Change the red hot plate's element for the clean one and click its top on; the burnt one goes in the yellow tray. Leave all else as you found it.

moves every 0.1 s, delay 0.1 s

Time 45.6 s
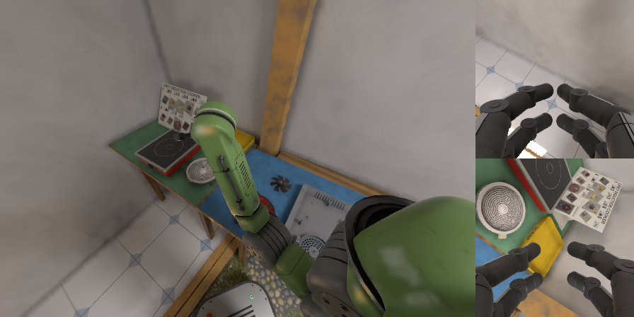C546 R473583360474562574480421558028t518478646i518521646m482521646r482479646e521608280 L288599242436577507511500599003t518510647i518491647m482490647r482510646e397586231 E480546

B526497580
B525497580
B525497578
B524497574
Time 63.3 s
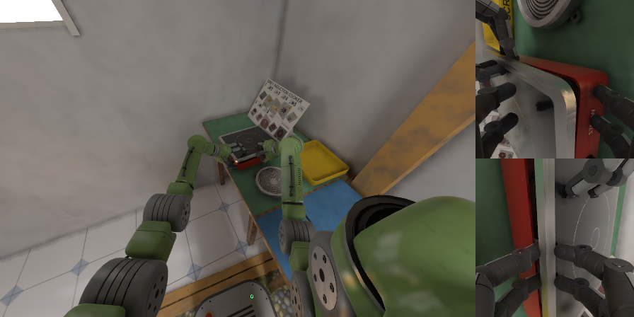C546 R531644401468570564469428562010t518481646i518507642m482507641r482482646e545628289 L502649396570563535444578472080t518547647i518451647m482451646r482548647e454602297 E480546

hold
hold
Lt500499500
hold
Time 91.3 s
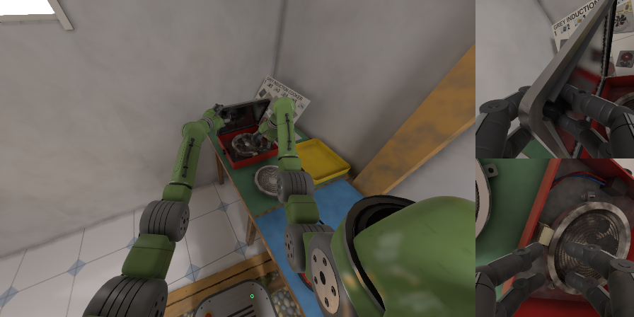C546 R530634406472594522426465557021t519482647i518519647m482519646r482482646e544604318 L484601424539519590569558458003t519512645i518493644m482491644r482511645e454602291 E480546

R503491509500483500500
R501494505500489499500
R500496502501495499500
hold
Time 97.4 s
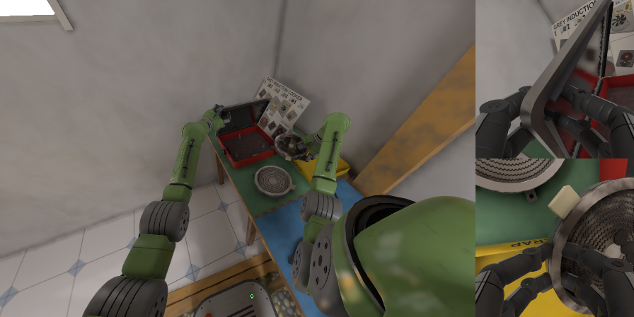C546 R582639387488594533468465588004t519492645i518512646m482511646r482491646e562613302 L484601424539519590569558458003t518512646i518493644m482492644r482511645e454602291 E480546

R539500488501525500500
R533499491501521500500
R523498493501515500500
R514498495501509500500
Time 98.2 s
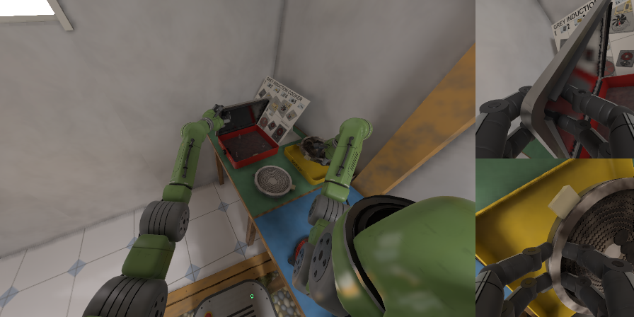C546 R604640382503594534510466593004t519493645i518512646m482511646r482491646e567613299 L484601424539519590569558458003t518512646i518493644m482492644r482511645e454602291 E480546

R499497498502500499500
R499498498
R499504500499500499500t499521489 L499497498500500500500
R499512501497500498500 L499497498500501500500
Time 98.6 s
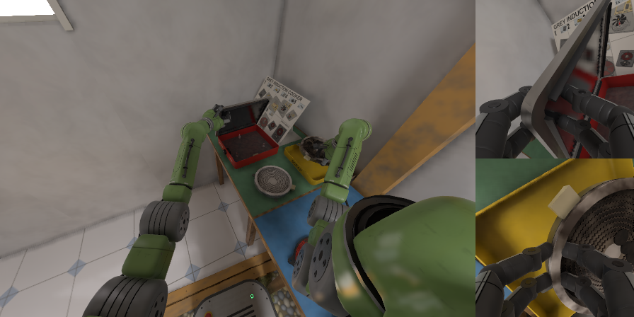C546 R604641382504594534510465593004t519493645i518512646m482511646r482491646e567614299 L484601424539520590569558457003t518512646i518493644m482492644r482511645e454602291 E480546

R499520501497500498500 L499497499499503499500
R500524499e498512502 L499498499497504500500t500488494i501519489m501523486r501480490
R500522498 L498497499496505500500m501522487r501479490
R499518498 L498497498496507500500
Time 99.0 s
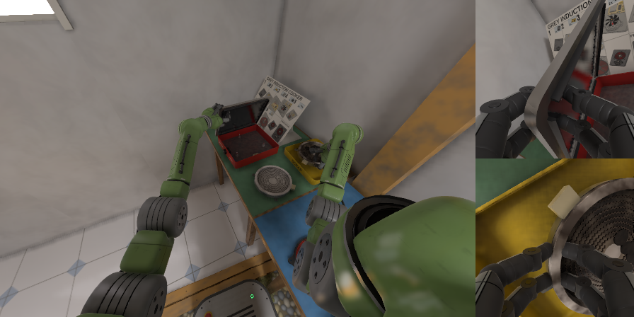C546 R604650383505595530509470595004t519492646i518512646m482511646r482491646e566615300 L484600424543524587566557451002t518512646i518494644m482493643r482511645e453599292 E480546

R499511498 L498497498495507500500
R499508498500500500500t500516492i500473485m500474486r500525486 L498497498495507501500i501517490m501520488
Rt500506497i500490496m500490496r500509496 L499497499495507501500
Rt500499500i500501500m500501500r500499500 L498497499495507500500
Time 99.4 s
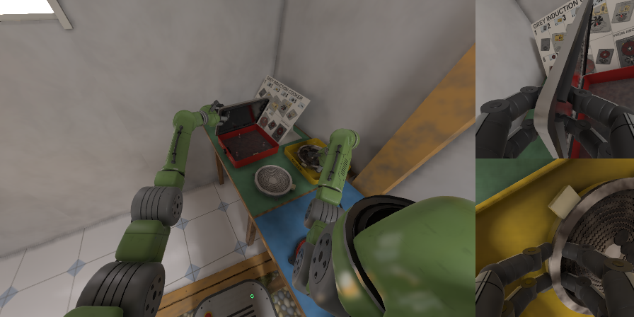C546 R604655383506595529509470595004t519492646i518512646m482512646r482491646e565618299 L484600424552531580560553440002t518512646i518495643m482494642r482511645e450593297 E480546

Rt500499500i500501500m500501500 L498497498495507500500t500487494i501516491m501519489r501479489
R499496498t500498500i500501500m500502500r500498500 L499497498496506500500
R499489498t500498500i500501500m500502500r500498500 L499497498497504500500i501515492m501518490r501479489
R499480498500499500500t500493500i500505500m500505500r500494500
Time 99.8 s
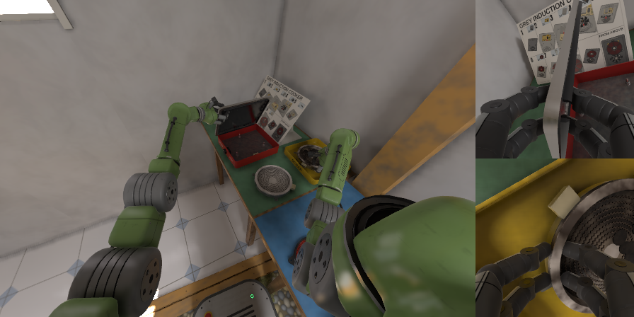C546 R604654383506595530509470595010t519490646i518515647m482514647r482488646e566618299 L484600425559537572553549431001t518512646i518495643m482494642r482511645e448585301 E480546

R496471496500494500500t500493500i500506500r500494500 L499497497500501500500
R492466494500488500500t500494500i500503500
R486474490500478501500 Li501514493m501517491r501478489
R480486487500468501500e502497498 Le500498501
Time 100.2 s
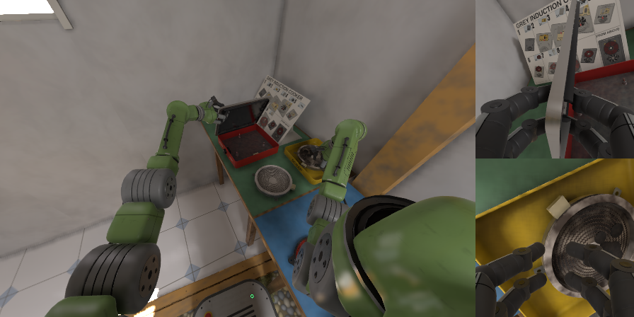C546 R601642381502595531497470595021t519482646i518519647m482518647r482482646e566613300 L484600424560538571552549430001t518512646i518496643m482494642r482511645e447582302 E480546

R477494485500463501500e501500497
R476495485500461502500t500499501e501498499
R475496485500461502500r500499500e500493500 Le500499501
R475497486500461502500
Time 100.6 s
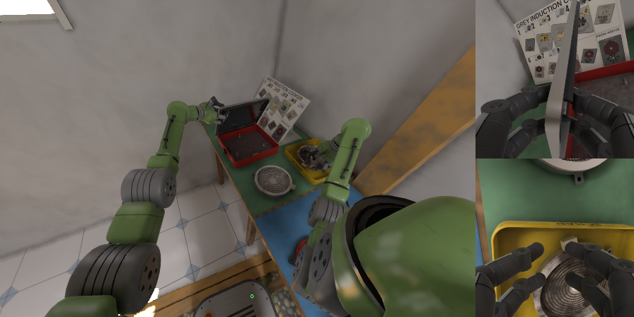C546 R591640376485595527449469580022t519481647i518519647m482519647r482482646e566613298 L484600425560538571552549430001t518512646i518495643m482494642r482511645e448582302 E480546

R475497486500461502500
R475497486500462502500 Lt500486493m501517492
R475496486500462501500
R476496486500462501500
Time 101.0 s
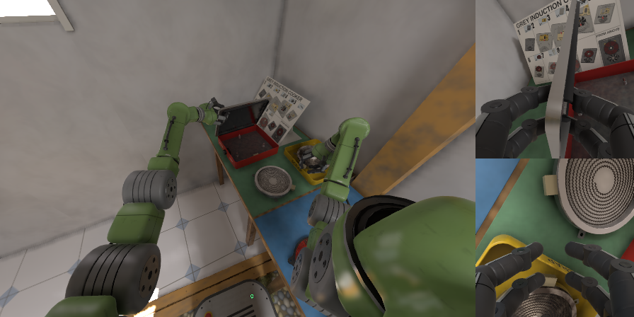C546 R580640370471595514414467540022t519481647i518519647m482519647r482481646e565609297 L484601425560538571552549430001t518512646i518495643m482494642r482511645e448584302 E480546

R476496486499463502500
R477497487499465502500
R480497489500471501500
R484497491500477501500 Li501514493m501516492r501478488
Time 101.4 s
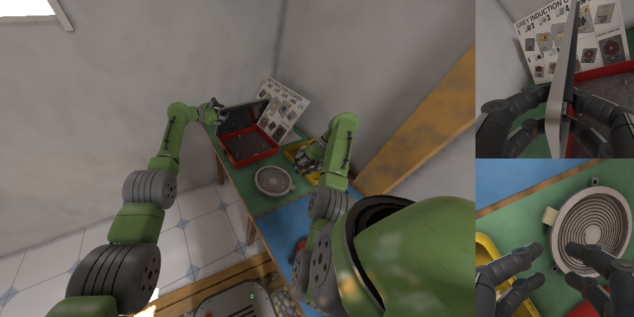C546 R571639365466594497406466492022t519481647i518519647m482519647r482481646e562598297 L484601425560538571552549430001t518512646i518495643m482494642r482511645e448583302 E480546

R489497493500485501500
R494498495500492500500
R497499497500496500500
hold
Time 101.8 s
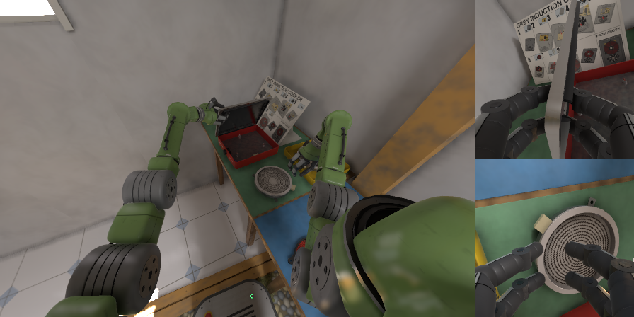C546 R567638363467594490410465473022t519481647i518519647m482519647r482481646e559593297 L484601425560538571552549430001t518512646i518495643m482494642r482511645e448583302 E480546

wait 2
Lt500486493m501515493r501477488
R499502500
R498507504
R497515509
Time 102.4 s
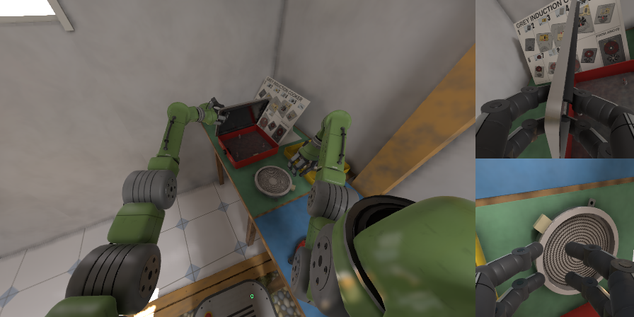C546 R567639363467594490410465473022t519481647i518519647m482519647r482481646e559593298 L484601425560538571552549430001t518512645i518495643m482494642r482511645e448584302 E480546

R495522514
R494526515
R495525512e500518512
R497522507e500512506
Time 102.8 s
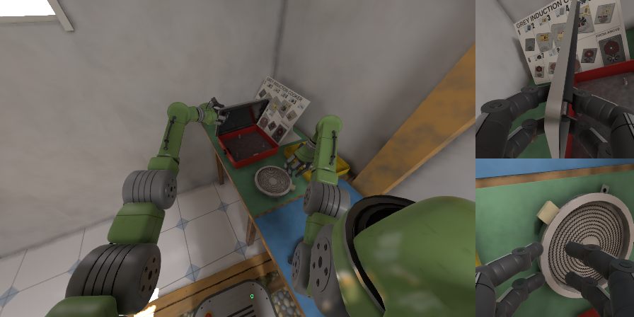C546 R565648369466594489410465473022t519481647i518519647m482519647r482481646e560600303 L484601425560538571552549430001t518512645i518495643m482494642r482510645e448583302 E480546

R499517502e500511503 Le500499502
R499511499
R499507498
R499503498
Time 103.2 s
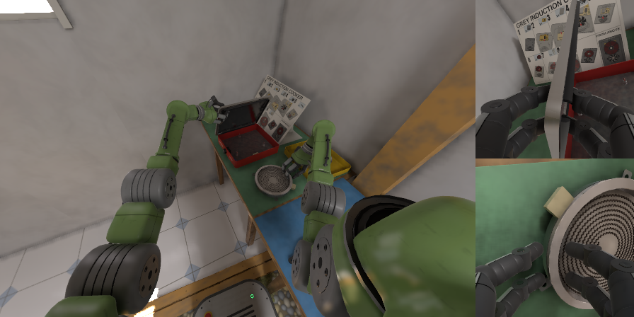C546 R564654371466594489410465473022t519481647i518519647m482519647r482481646e560602304 L484600424560538571552549430001t518512645i518495643m482494642r482510645e448582302 E480546

R500501498
hold
hold
Rt500506500i500495500m500494500r500505500 Lt500485493i500513493m500514494r500477487
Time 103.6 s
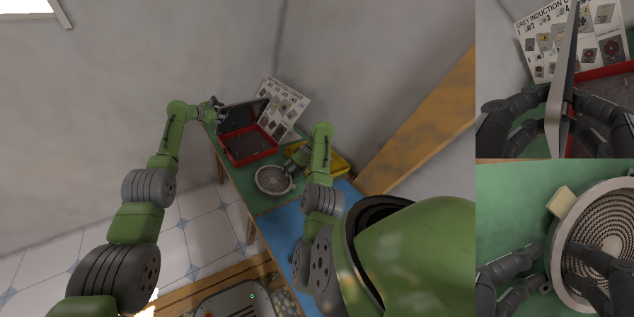C546 R564656371467594490410465473022t519481647i518519647m482519647r482481646e560604304 L484600424560538571552549430001t518512645i518495643m482494642r482510645e448582302 E480546

hold
R499499498t500506500i500495500
Rt500506500i500494500m500494500r500505500
Rt500506500i500495500m500494500r500505500
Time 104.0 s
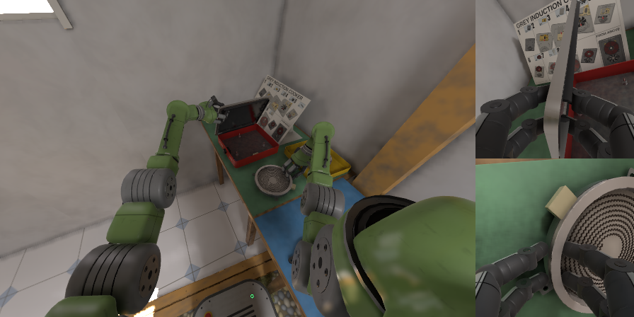C546 R564656371467594490410465473012t519487647i518514647m482514647r482485646e560604304 L484600424560538571552549430001t518511645i518495643m482494643r482510644e448582302 E480546

Rt500501499i500499499m500499499
Ri500500499r500505500
Rt500512495i500485494m500484493r500512495
Rt500521490i500472486m500471485r500524487
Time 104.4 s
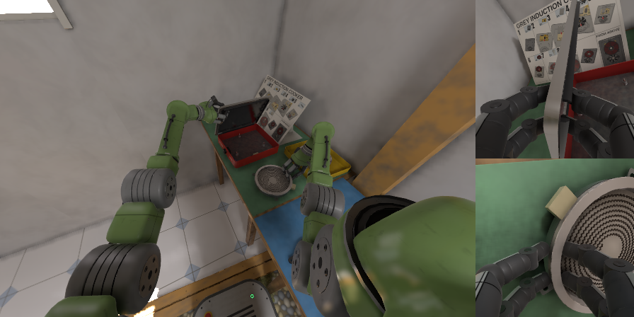C546 R564656371467594490410465473010t519488647i518514647m482514647r482489647e560604304 L484600425560538571552549430001t518511645i518495643m482494643r482510644e448582302 E480546

Rt500526486i500463478m500462477r500533479
hold
R499497499t499523488m500464478r500533479
R500495498
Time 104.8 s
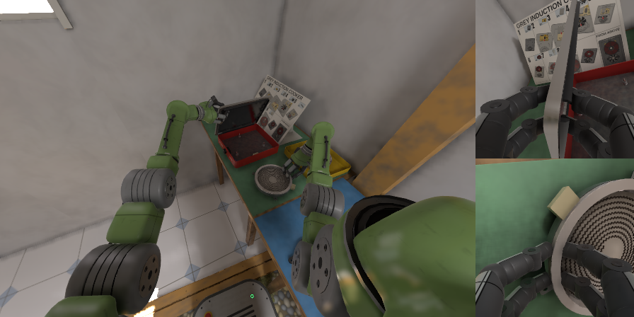C546 R564656371467594490410466473004t519492646i518512647m482511646r482490646e559604304 L484600424560538571552549430001t518511645i518495643m482494643r482510644e448582302 E480546

R500493498
R500490498
R499488499
R499485499
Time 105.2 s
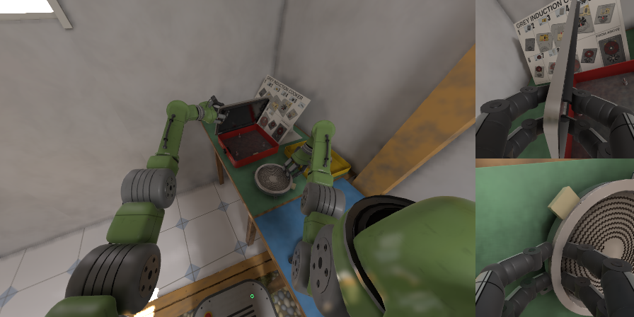C546 R564653371467594490410466473004t519492646i518512647m482511646r482490646e559603304 L484600424560538571552549430001t518511645i518495643m482494643r482510644e448582302 E480546

R499481499
R500478498
R500477498
R500476498
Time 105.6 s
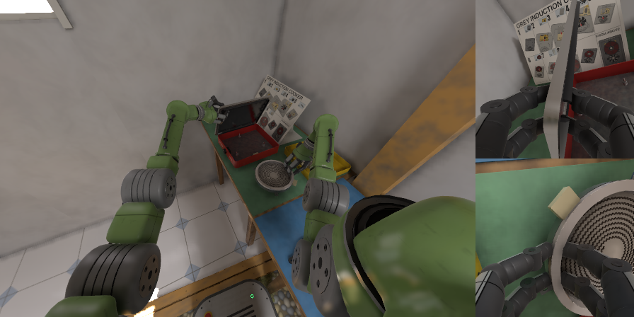C546 R564646371467594490410466473004t519492646i518512647m482511646r482490646e559598304 L484600424560538571552549430001t518511645i518495643m482494643r482510644e448582302 E480546

R499477498t500522488r500534478
R499480498
R499484498
R500489498i500463477
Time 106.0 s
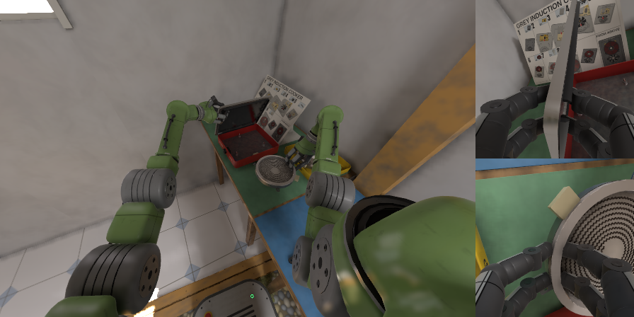C546 R564638371467594490410466473004t519492646i518512647m482511646r482490646e559591304 L484600424560538571552549430001t518511645i518495643m482494643r482510644e448582302 E480546

hold
hold
hold
Lt501485492i500513494m500514494r500477487
R498498499500501501500
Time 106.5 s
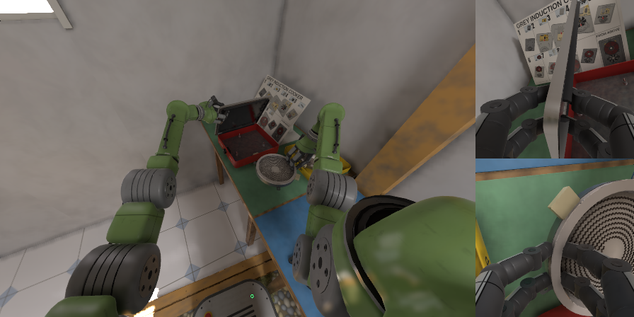C546 R564636371467594490410466473004t519492646i518512647m482511646r482490646e560589304 L484600424560538571552549430001t518511645i518495643m482494643r482510644e448582302 E480546

R496498504500505501500
R493497509500511501500
R487497517500519501500i500464478m500465479r500534477
R482497524500525501500
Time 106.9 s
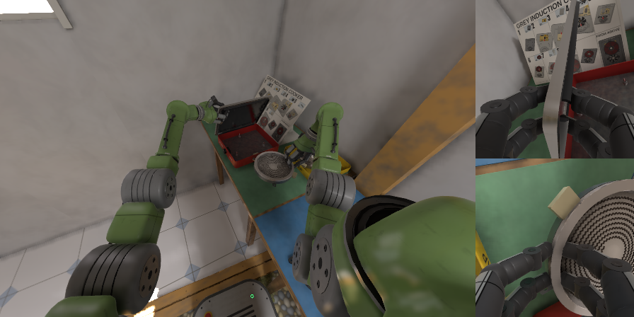C546 R562636374466594494408466483004t519492646i518512647m482511646r482490646e559589305 L484600424560538571552549430001t519511645i518494644m482493643r482510644e448582302 E480546

R477497529501528500500
R474497533501528500500
R472498535501522500500
R473498536501516500500
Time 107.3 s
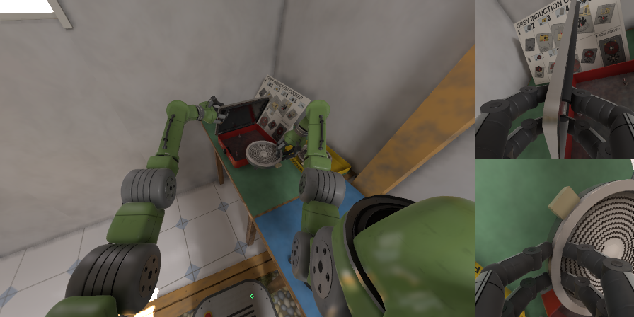C546 R553636388467594507408466520004t519492646i518512647m482510647r482490646e556591309 L484600424560537571552549430001t519511645i518494644m482493643r482510644e448582302 E480546

R475498538501510500500
R476498538501505500500t499521489i500463477
R477497539
R478498538502501500500
